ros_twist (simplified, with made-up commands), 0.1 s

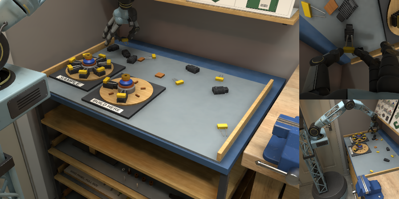R 902 71 109, 19 20 -96, -72 69 0, 30, tips 0 -28 176, 30 99 175, 0 25 178, -30 97 175. Camera -413 -760 718, 75 39 -54, 46 -89 0

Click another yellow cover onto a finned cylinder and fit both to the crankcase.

twist: {linear: {x: 0.001, y: 0.002, z: -0.053}, angular: {x: -0.01, y: 0.00, z: 0.09}}
gripper: {position: 0.015}
thumb: {thumb_x: 0.000, thumb_y: 0.000, thumb_z: 0.000}
index: {index_x: 0.000, index_y: 0.000, index_z: 0.000}
middle: {middle_x: 0.000, middle_y: 0.000, middle_z: 0.000}
ring: {ring_x: 0.000, ring_y: 0.000, ring_z: 0.000}
